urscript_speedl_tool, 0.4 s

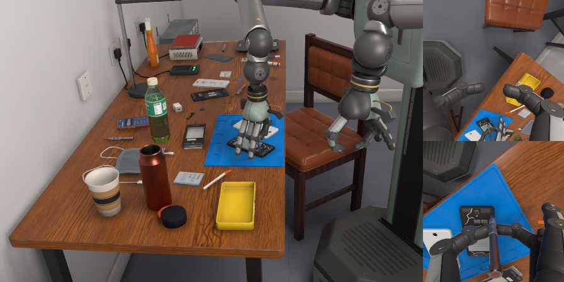R 89 709 1224, 0 100 0, -60 0 -80, 5, tips 0 -13 129, 23 81 144, 0 10 131, -23 81 144. L 266 553 884, -17 98 -8, -91 -18 -37, 26, tips 0 23 129, 23 -102 129, 0 -21 131, -23 -102 129. Base. Camera 770, -4 49 87, 100 8 0

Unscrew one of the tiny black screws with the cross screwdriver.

speedl(in_tool([0.007, 0.001, 0.000, 0.00, -0.01, -2.22]), a=5) # right
rq_move(255) # right
set_thumb([0.000, 0.000, 0.000]) # right
set_index([0.000, 0.000, 0.000]) # right
set_middle([0.000, 0.000, 0.000]) # right
set_ring([0.000, 0.000, 0.000]) # right
speedl(in_tool([0.001, 0.000, 0.000, 0.00, 0.00, 0.00]), a=5) # left
rq_move(201) # left
set_thumb([0.000, 0.000, 0.000]) # left
set_index([0.000, 0.000, 0.000]) # left
set_middle([0.000, 0.000, 0.000]) # left
set_ring([0.000, 0.000, 0.000]) # left
set_base([0.000, 0.000, 0.000])
